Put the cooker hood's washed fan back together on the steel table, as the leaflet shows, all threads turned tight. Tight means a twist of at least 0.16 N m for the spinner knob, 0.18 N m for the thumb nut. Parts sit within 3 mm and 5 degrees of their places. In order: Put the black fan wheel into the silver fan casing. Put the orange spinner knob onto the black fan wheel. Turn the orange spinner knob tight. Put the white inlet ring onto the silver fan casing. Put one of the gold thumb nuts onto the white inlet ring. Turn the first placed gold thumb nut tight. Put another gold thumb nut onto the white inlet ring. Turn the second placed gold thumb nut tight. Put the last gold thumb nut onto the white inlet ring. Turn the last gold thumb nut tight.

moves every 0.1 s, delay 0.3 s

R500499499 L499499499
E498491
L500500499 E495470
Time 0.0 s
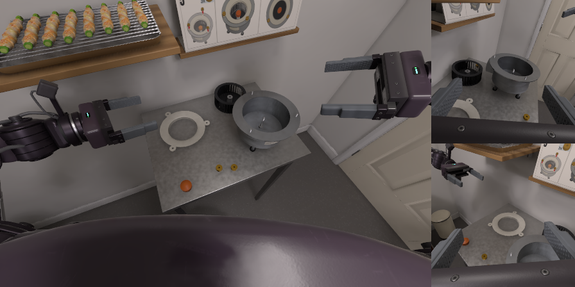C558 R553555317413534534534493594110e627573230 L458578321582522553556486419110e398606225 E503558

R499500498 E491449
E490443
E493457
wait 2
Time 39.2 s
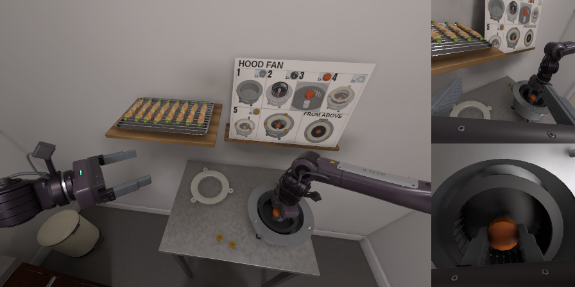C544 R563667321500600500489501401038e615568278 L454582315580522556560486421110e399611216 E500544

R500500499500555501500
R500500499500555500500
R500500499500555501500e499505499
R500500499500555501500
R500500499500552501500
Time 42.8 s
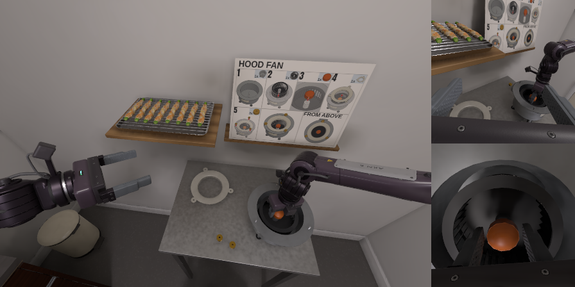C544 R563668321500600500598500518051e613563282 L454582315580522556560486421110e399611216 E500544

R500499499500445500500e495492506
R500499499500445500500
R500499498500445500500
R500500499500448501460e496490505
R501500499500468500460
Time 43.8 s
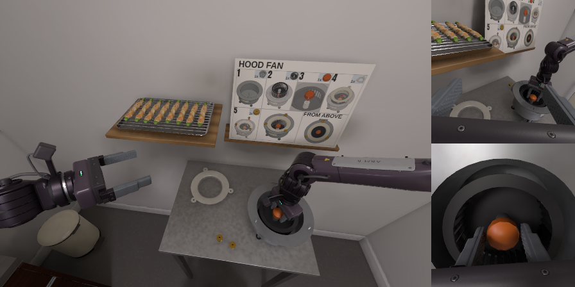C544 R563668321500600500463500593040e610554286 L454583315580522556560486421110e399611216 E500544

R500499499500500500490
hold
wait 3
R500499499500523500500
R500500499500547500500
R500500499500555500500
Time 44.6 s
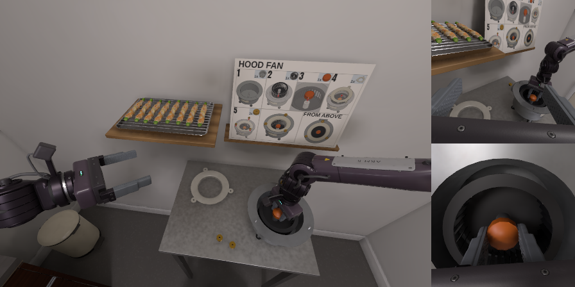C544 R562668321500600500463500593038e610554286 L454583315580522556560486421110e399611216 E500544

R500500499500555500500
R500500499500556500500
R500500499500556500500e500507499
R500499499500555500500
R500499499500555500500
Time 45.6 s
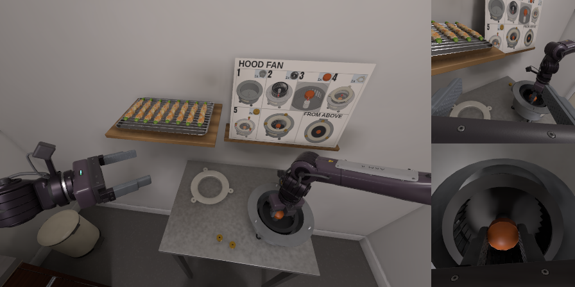C544 R562668321500600500600500502038e614563281 L454582315580522556560486421110e399611216 E500544

R500499499500556501500
R500500499500556500500
R500500499500555500500e499504500
R500500499500555501500
R500500499500555500500
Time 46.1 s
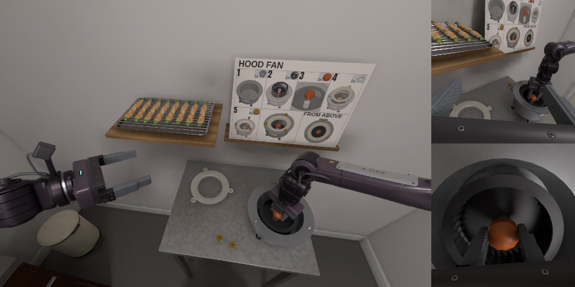C544 R563668321500600500550500413038e614567279 L454582315580522556560486421110e399611216 E500544

R500499499500556500500
R500499499500556501500
R500499499500555500500
R500499499500555500500e499503500
R500499499500555501500
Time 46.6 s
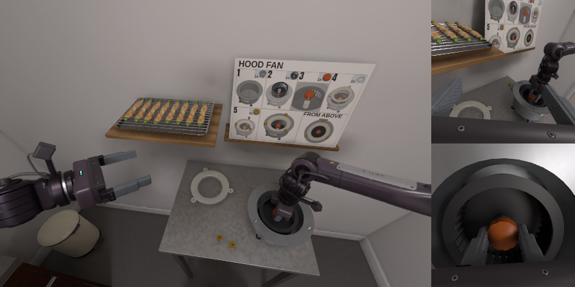C544 R562668321500600500449500414038e614570278 L454582315580522556560486421110e399611216 E500544

R500499499500555500500
R500499499500556500500
R500499499500552501500
R500499499500532500500
R500499499500511500500
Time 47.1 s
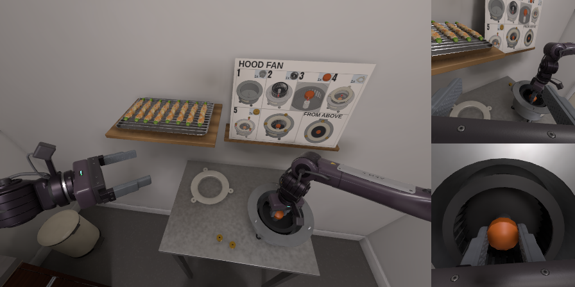C544 R563668321500600500400500501038e614573276 L454582315580522556560486421110e399611216 E500544

hold
hold
R500499499500500500513
hold
hold
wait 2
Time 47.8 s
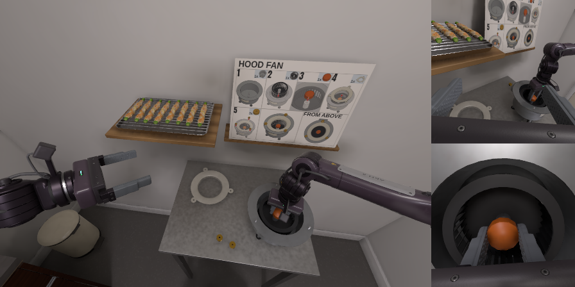C544 R562668321500600500408500540038e614575276 L454582315580522556560486421110e399611216 E500544

R500500499
R500500499500487500500
R500500499500465500500e500493504
R500499499501450500500
R500499499500445500500
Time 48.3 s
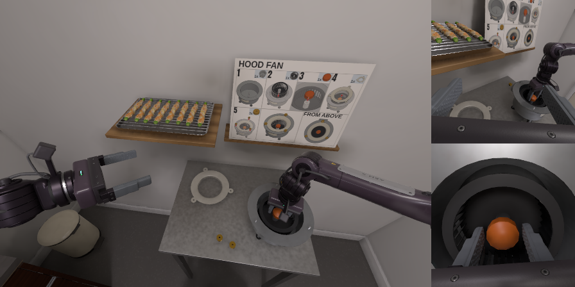C544 R562668321500600500407500537051e614575276 L454582315580522556560486421110e399611216 E500544

R500499498500445500500
R500499499500445501500
R500499499500444500500e499494504
R500500499500445500500
R500499499500445500500
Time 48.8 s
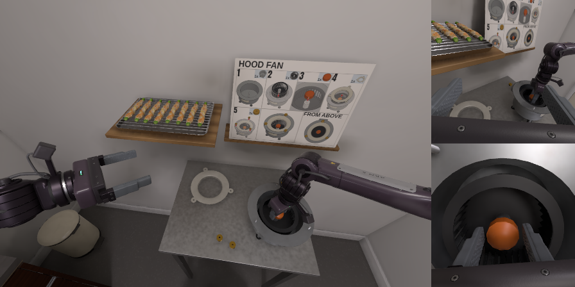C544 R562668321500600500416500446051e615572277 L454582315580522556560486421110e399611216 E500544

R500499499501445500500e498492505
R500499499501445500500
R500499499500444500500
R500500499500444500500
R500500499500445500500
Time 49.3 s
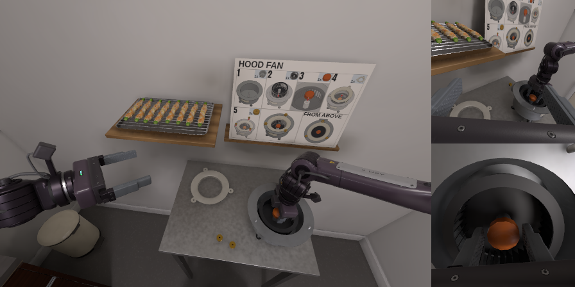C544 R562668321500600500495500400051e614569278 L454582315580522556560486421110e399611216 E500544

R500500498500445500500e498492505
R501499499500445500500
R501499499500445500500
R500499499500445500500
R500499499500444501500e497491505
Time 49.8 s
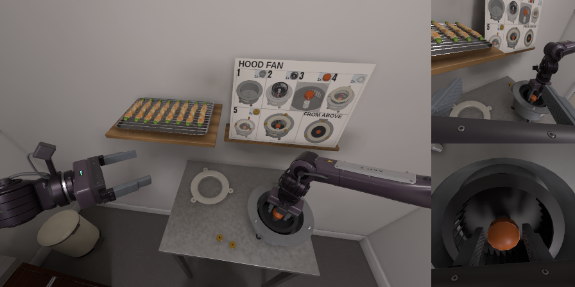C544 R562668321500600500585500447051e614565280 L454582315580522556560486421110e399611216 E500544

R500499499500445501500
R500499499501445500500
R500500499501445500500
R500500499500445500500e496490506
R500499499500444500500
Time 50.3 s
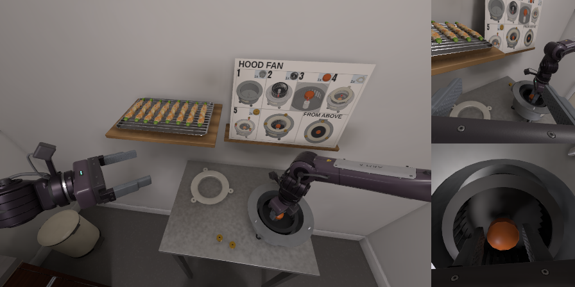C544 R562668321500600500582500557051e613561282 L454583315580522556560486421110e399611216 E500544

R500499499500444500500
R500499499500445500500
R501499499500458500460
R501499499500480500460
R500500499500495500460
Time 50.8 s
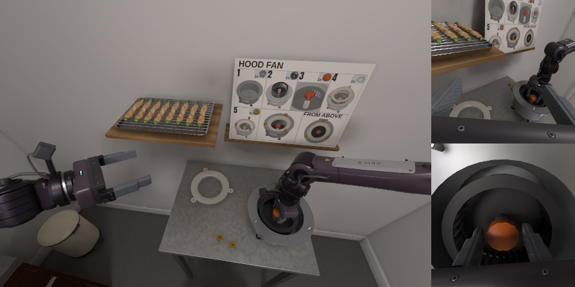C544 R562668321500600500491500600051e611556285 L454582315580522556560486421110e399611216 E500544

hold
hold
R501499499500500500460
R500499499500500500490
R500499499500500500490
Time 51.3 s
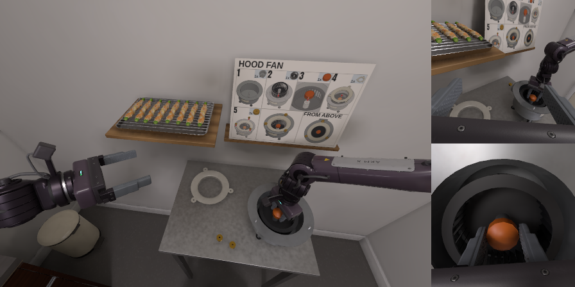C544 R562668321500600500463500593043e610555285 L454582315580522556560486421110e399611216 E500544

R500499499500500500490
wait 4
R500499499500524500500
R500499499500547500500e502505498
R500499499500555500500
R500499499500555500500
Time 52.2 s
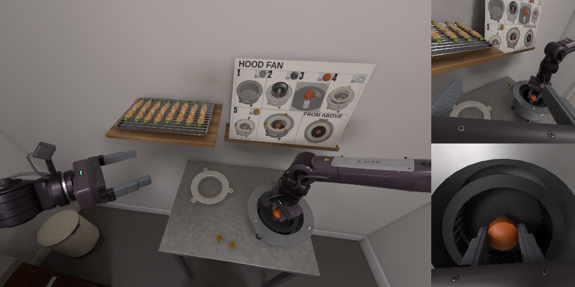C544 R562668321500600500463500593038e610555285 L454582315580522556560486421110e399611216 E500544

R500499499500555500500
R500499499500556500500
R500499499500556500500
R500499499500555500500e501506498
R500499499500555500500
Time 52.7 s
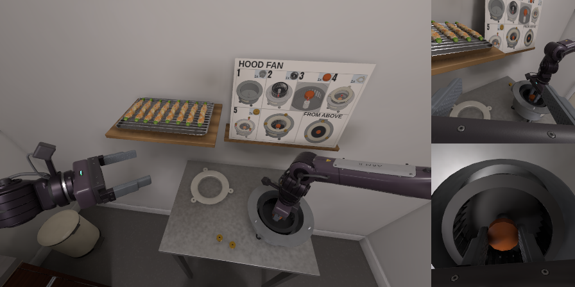C544 R562668321500600500557500582038e612559283 L454582315580522556560486421110e399611216 E500544

R500499499500556500500
R500499499500555500500
R500499499500555500500e500505499
R500499499500555500500
R500499499500556500500
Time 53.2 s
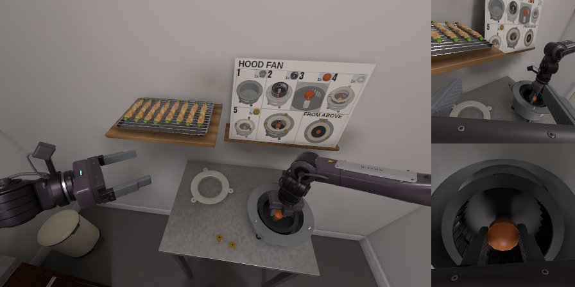C544 R562668321500600500600500491038e614564281 L454582315580522556560486421110e399611216 E500544

R500499499500556500500
R500499499500555500500
R499499499500555500500e499506499
R499499499500556500500
R499499499500555500500
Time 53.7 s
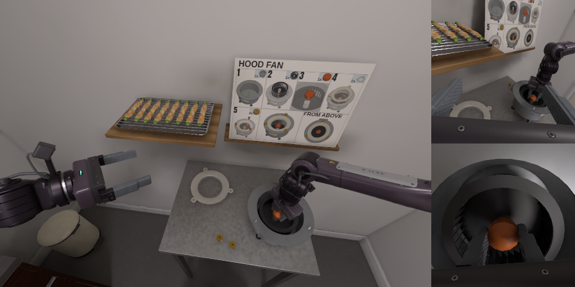C544 R563668321500600500541500409038e614567279 L454582315580522556560486421110e399611216 E500544

R499499499500555500500e500504499
R499499499500556500500
R500499499500555501500
R500499500500555501500
R500499500500556500500
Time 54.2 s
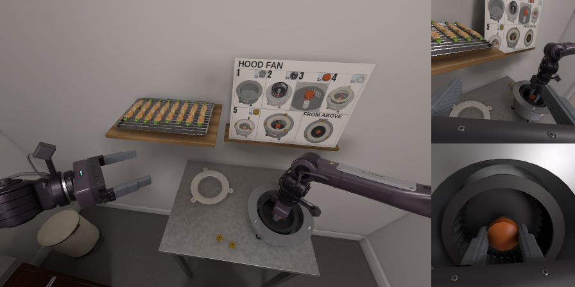C544 R562668321500600500441500419038e614571278 L454582315580522556560486421110e399611216 E500544

R500499500500556501500e499504499
R500499500500552501500
R500499500500532501500
hold
hold
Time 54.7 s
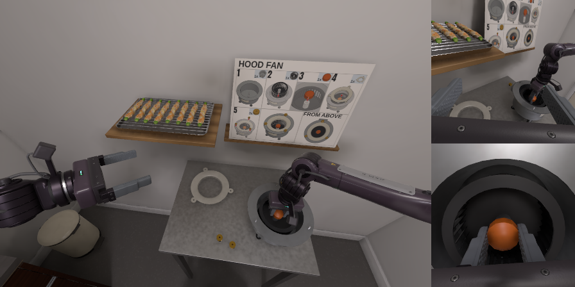C544 R562669321500600500402500522038e615574276 L454582315580522556560486421110e399611216 E500544

hold
R500499500500500500513
hold
hold
hold
hold
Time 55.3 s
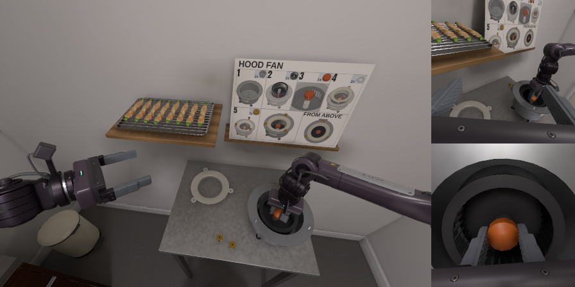C544 R563669321500600500408500540038e614575276 L454582315580522556560486421110e399611216 E500544

hold
R500499498500487500500
R500499498500464500500
R500500499500448500500
R500500499500443500500e500493504
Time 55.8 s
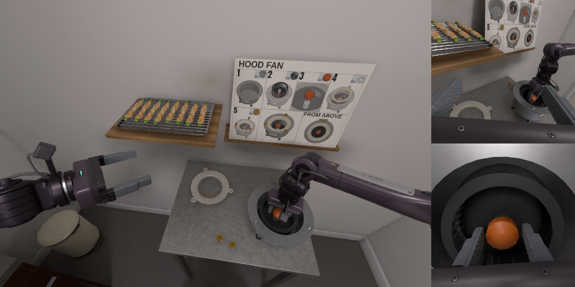C544 R562668322500600500408500540051e614575276 L454583315580522556560486421110e399611216 E500544

R500499499500443501500
R500499499500443500500
R500500498500443500500
R500500498500443500500e499492505
R500499499501443500500
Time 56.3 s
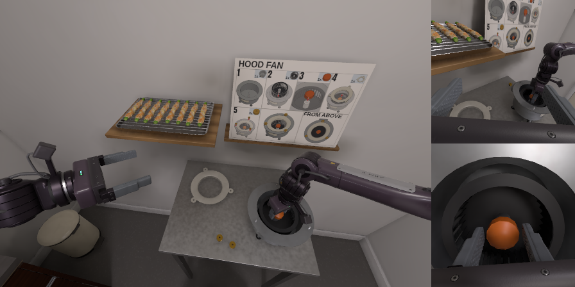C544 R562668321500600500408500462051e615572277 L454582315580522556560486421110e399611216 E500544

R500499499501442500500
R501499498500443500500
R500499499500443500500e498492505
R500500499500443500500
R500499500500443500500
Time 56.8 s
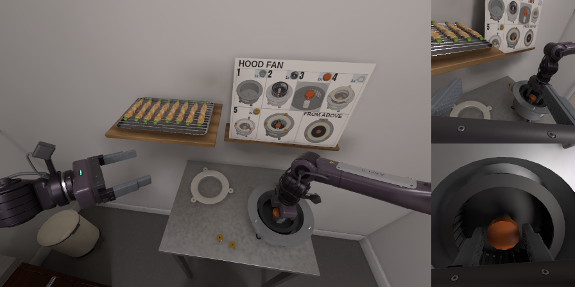C544 R562668321500600500502500400051e614569279 L454582315580522556560486421110e399611216 E500544

R500499499500443500500
R500499499501443501500e498492504
R501499499501443501500
R501499499500443500500
R500500498500456500460
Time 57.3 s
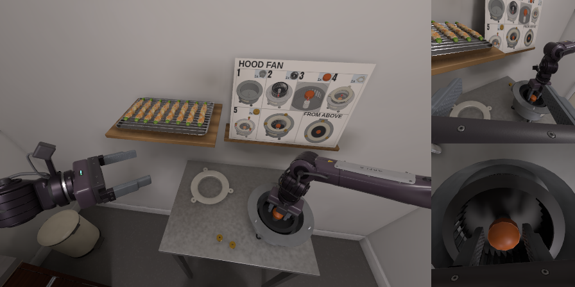C544 R562668321500600500584500446051e613565281 L454582315580522556560486421110e399611216 E500544

R500500499500479500460
R500499499500495500460
R500499499
hold
R500500499500500500461
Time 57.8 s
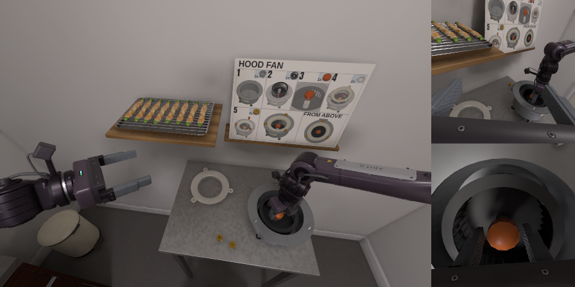C544 R562668321500600500593500536051e613562282 L454582315580522556560486421110e399611216 E500544

hold
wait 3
R500500499500523500500e500501500
R500500499500545500500
R500500499500552500500
R500500499500553500500
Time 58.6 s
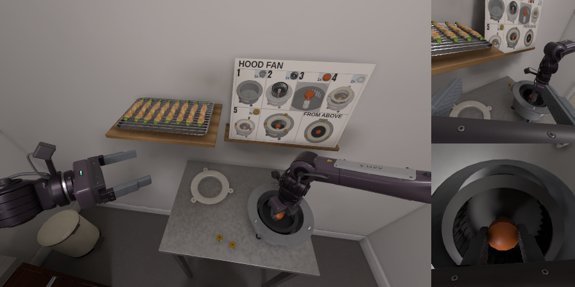C544 R562668321500600500593500537038e613562282 L454582315580522556560486421110e399611216 E500544

R500500499500553500500e500505499
R500500499500553500500
R500500499500554500500
R499500499500554500500
R499500499500553500500
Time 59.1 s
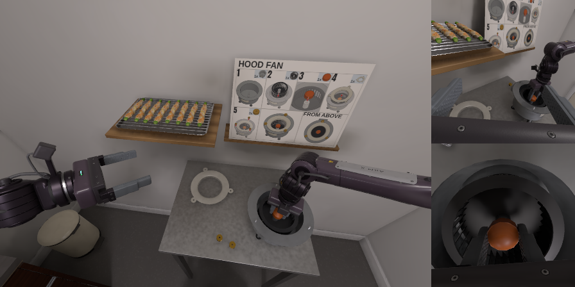C544 R562668321500600500585500447038e614565280 L454582315580522556560486421110e399611216 E500544

R499500499500553500500
R499500499500553500500e499504500
R499500499500553500500
R499500499499553500500
R499500500500553500500
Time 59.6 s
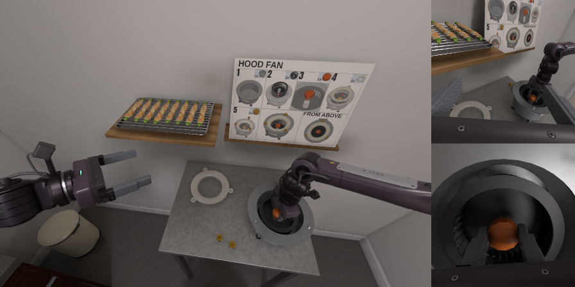C544 R562668321500600500499500400038e614569278 L454582315580522556560486421110e399611216 E500544

R499500500500553500500
R499500500499553501500e498505500
R499500500500554501500
R500500500500551501500
R500500499499534501500
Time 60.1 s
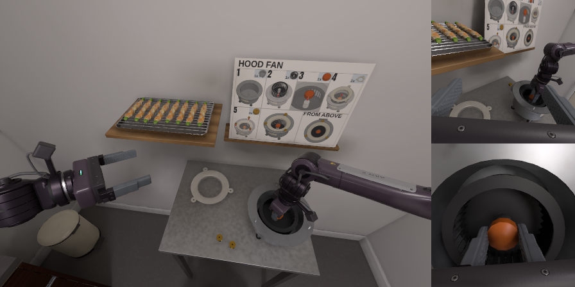C544 R562668321500600500415501448038e614572277 L454582315580522556560486421110e399611217 E500544

hold
hold
hold
R499499498500502500510
hold
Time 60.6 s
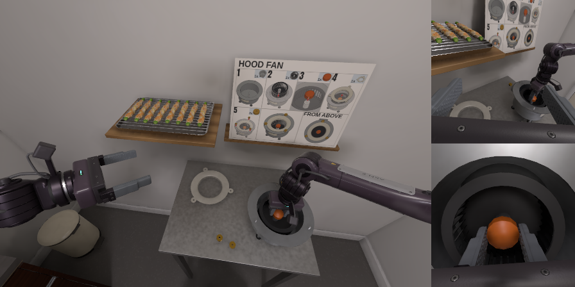C544 R562668322500600500401500511041e614574276 L454582315580522556560486421110e399611216 E500544

hold
hold
hold
hold
hold
R501500499500501500500
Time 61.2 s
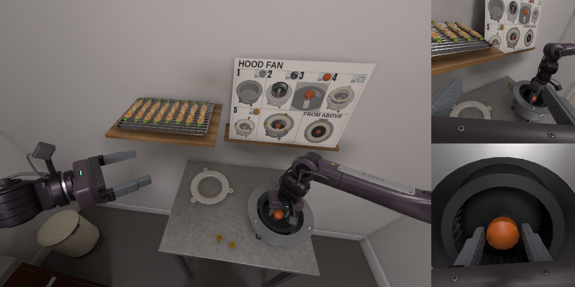C544 R562668321500600500401500512049e614574276 L454582315580522556560486421110e399611216 E500544

hold
hold
hold
R500486499
R498474500501497500500e503484503
R487472505505484501500e502480506
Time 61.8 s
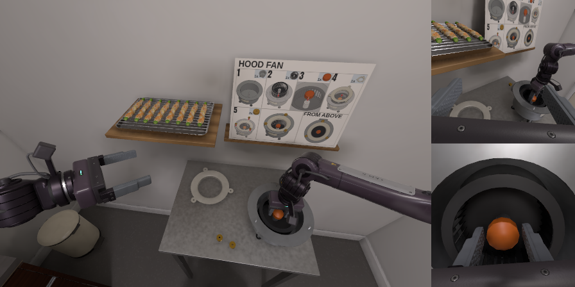C544 R562668321500600500401500514051e615575276 L454582315580522556560486421110e399611216 E500544

R473476510511470502500e501486505
R461480515517461501500
R455484519521457499503
R455488520523456495500
R459493519523457490505
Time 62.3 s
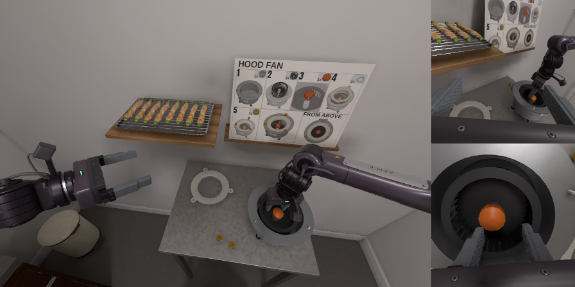C544 R556658324497600508401498490051e615568277 L454582315580522556560486421110e399611216 E500544

R463500517521458483500e479503522
R466507517518458476506e468502531
R468515518512460470500e451504539
R468522517506462465500e434505543
R468527517500463461500e418506540
